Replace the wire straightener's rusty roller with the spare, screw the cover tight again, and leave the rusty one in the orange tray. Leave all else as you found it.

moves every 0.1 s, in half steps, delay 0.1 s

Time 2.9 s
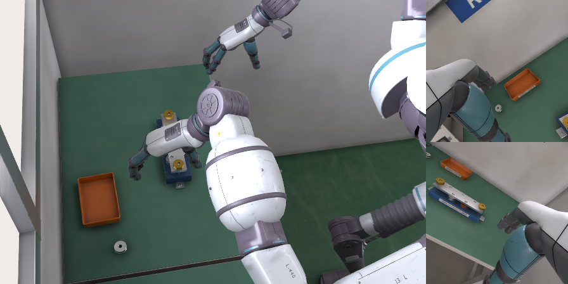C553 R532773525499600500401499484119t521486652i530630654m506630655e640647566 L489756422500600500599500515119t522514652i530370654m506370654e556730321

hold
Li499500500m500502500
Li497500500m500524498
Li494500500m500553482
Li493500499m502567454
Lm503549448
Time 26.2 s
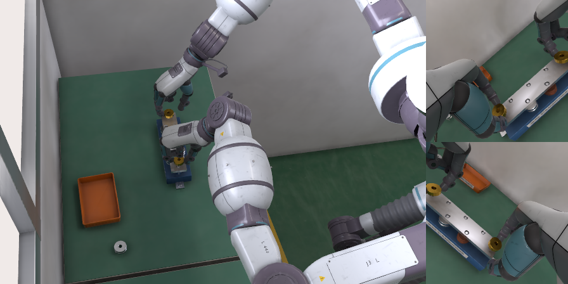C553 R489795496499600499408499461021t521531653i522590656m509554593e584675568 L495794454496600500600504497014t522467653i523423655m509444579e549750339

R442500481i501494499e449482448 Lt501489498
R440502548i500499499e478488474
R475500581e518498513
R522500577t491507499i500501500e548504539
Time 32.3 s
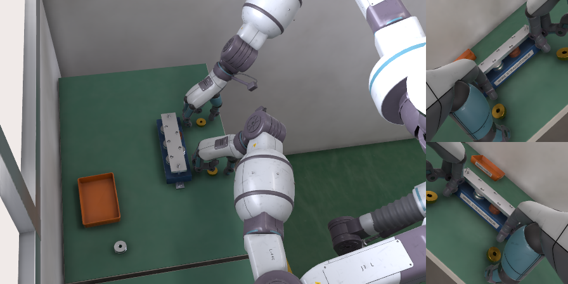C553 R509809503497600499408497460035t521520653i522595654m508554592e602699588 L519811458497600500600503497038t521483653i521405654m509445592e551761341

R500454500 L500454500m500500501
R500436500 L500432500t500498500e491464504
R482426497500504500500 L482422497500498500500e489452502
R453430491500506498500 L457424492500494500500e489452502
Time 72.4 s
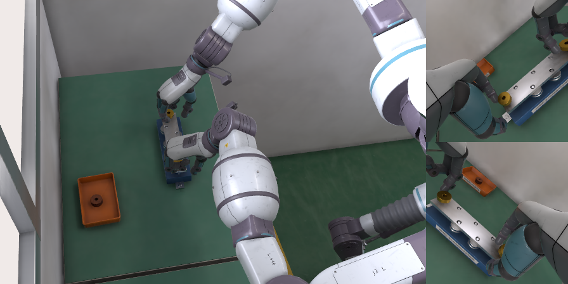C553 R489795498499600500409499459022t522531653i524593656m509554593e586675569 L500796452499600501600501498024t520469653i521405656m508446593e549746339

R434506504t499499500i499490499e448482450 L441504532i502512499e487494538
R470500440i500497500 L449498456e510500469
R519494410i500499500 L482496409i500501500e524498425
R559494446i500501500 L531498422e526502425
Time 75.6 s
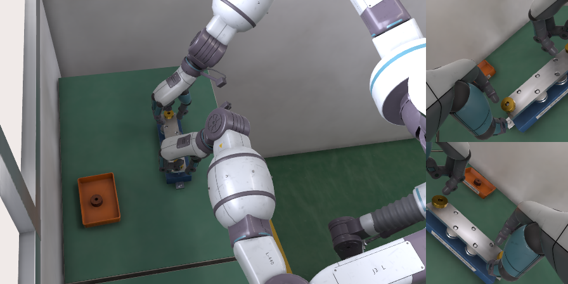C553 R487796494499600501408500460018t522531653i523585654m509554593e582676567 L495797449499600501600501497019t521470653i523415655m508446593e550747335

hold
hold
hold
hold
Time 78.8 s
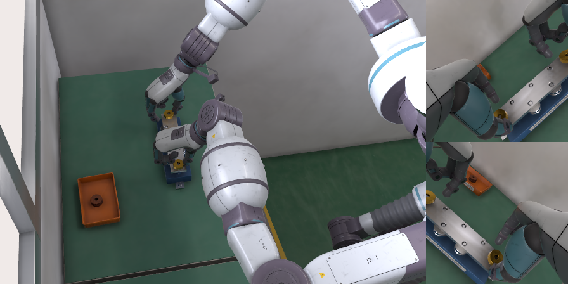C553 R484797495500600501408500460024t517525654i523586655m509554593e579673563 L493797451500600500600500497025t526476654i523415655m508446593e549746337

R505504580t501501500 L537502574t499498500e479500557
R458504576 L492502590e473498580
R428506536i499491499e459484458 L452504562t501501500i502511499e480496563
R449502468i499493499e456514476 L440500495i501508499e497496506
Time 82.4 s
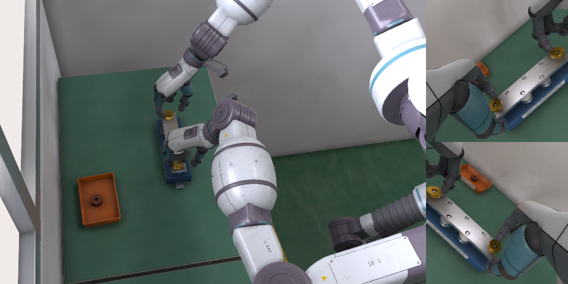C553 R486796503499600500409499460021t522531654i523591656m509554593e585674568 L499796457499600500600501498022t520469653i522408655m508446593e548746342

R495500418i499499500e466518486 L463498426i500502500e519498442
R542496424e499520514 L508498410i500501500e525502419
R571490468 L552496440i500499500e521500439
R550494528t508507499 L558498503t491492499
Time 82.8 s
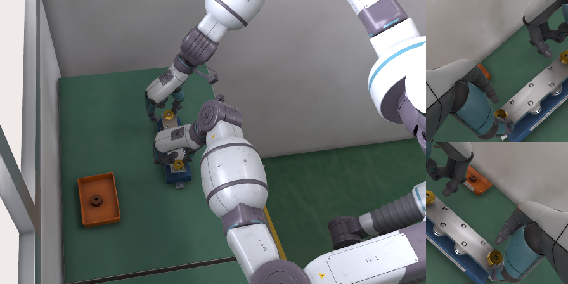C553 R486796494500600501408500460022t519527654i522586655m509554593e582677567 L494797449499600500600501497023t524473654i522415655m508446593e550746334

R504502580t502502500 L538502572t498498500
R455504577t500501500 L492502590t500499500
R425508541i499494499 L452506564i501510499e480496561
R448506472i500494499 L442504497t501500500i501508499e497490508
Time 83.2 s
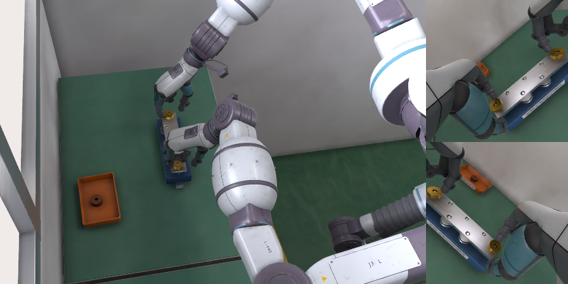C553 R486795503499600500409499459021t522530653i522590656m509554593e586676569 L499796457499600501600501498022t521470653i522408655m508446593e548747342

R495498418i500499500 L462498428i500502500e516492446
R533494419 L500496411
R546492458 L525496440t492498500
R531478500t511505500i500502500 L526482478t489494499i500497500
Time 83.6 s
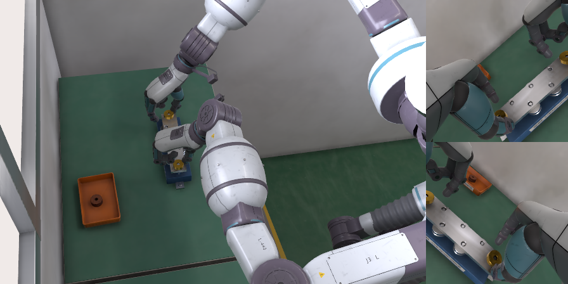C553 R483797495500600501408500460026t513524654i522586655m509554593e579674563 L492797452500600500600500497027t531477654i523414655m508446593e549746338

R510456524498500502500t503500499e540466505 L515454509500500502500
R495432536497500504500t500498500 L501428516499500504500t500502500
R493422539497500504500 L501420516499500504500e491452515
R494440531 L502438511499500504500t501501500
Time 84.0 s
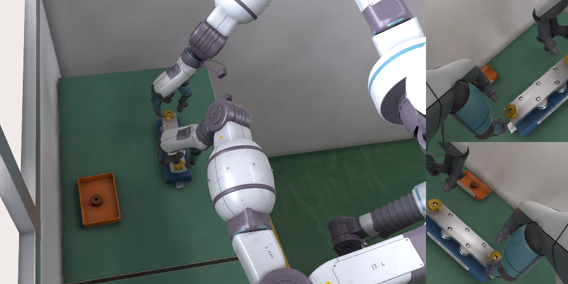C553 R486786498497600499408497460022t522528653i522588655m509554593e589668566 L495786450497600501600503497023t521472653i523412655m508446593e549740336

R495470515500500502500 L501468506
hold
hold
L498502500
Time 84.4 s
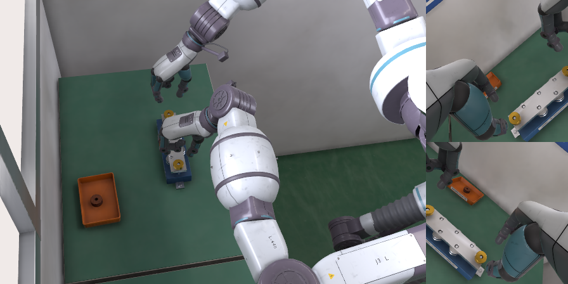C553 R486780501496600499408496460023t522527654i522588655m509554593e592667567 L495780451496600500600504497023t521472653i523412655m508446593e549737337

hold
hold
R502498498 L502498498
R500498498
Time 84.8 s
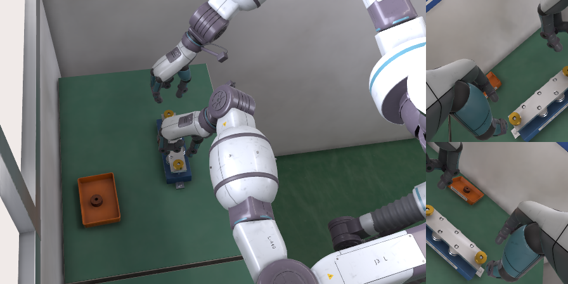C553 R486780501496600499408496460023t522527654i522588655m509554593e592667567 L495780451496600500600504497023t521472653i523412655m508446593e549737337

hold
R500498500
hold
Rt500502500i500499500
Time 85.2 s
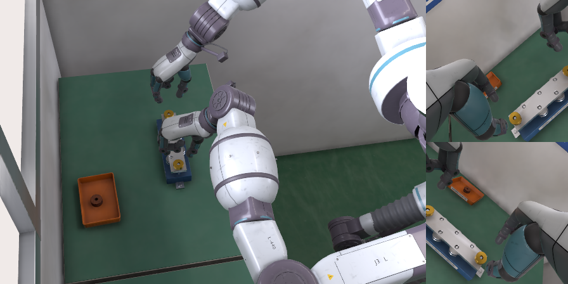C553 R486780501496600499408496460023t522527654i522588655m509554593e592667567 L495780451496600500600504497023t521472653i523412655m508446593e549737336

R498492510497500504500t500498500i500503500 L503492492499500504500t500502500i499498500
R496478522497500508500 L508480479501500508500
R493460539494500513500 L513462464501500514500
R490448553490500519500 L519450455500500520500e522474445
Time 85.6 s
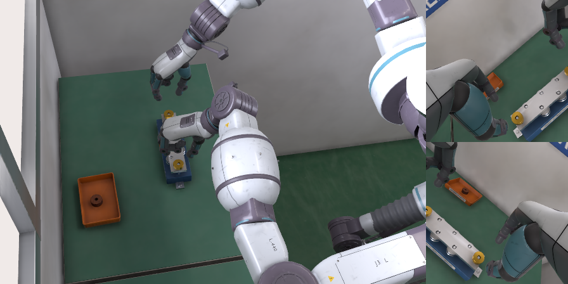C553 R485778503494600498408493460025t522527654i523590655m509554593e595668570 L496778449493600500600507497025t521473653i522410655m508446593e550737334

R491452551490500519500 L518452457500500520500
R493464537494500513500 L514466470499500514500
R494482519 L505484483499500506500
R495494507500500502500
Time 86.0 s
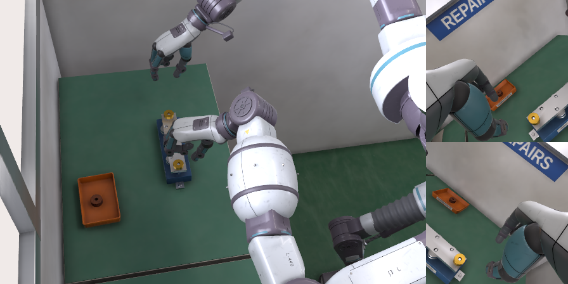C553 R483768512482598492410480461026t522526654i522591655m509554593e606675580 L499769441480598501598520497026t521474653i522410655m508446593e554732325

L498502498
hold
hold
hold
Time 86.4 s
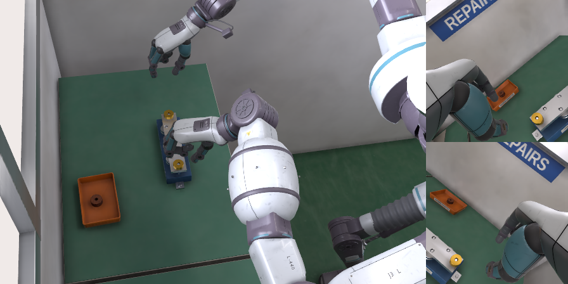C553 R482768513481598491410479461026t522526654i522591655m509554593e607676581 L499768440479598501598521497026t521474653i522410655m508446593e554732324

hold
hold
hold
hold
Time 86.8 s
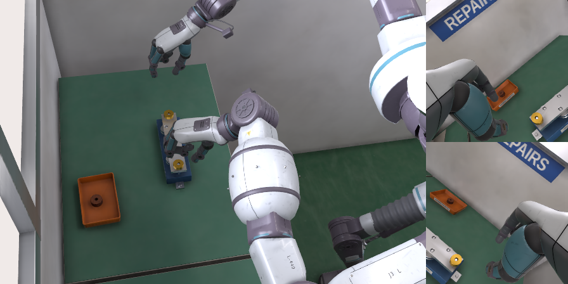C553 R482768513481598491410479461026t522526654i522591655m509554593e607676581 L499768440479598501598521497026t521474653i522410655m508446593e554732324

hold
hold
hold
hold
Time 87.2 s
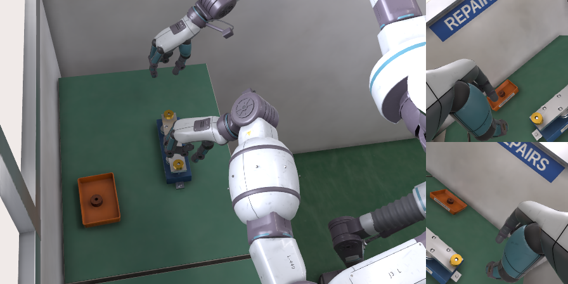C553 R482768513481598491410479461026t522526654i522591655m509554593e607676581 L499768440479598501598521497026t521474653i522410655m508446593e554732324

hold
hold
hold
hold
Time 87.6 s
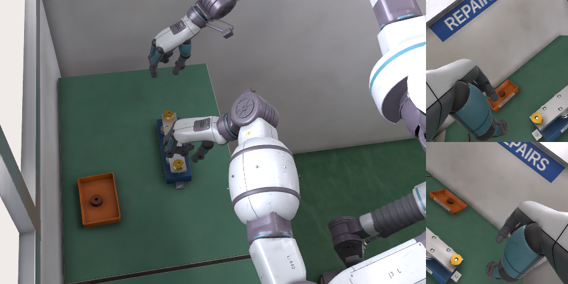C553 R482768513481598491410479461026t522526654i522591655m509554593e607676581 L499768440479598501598521497026t521474653i522410655m508446593e554732324

done
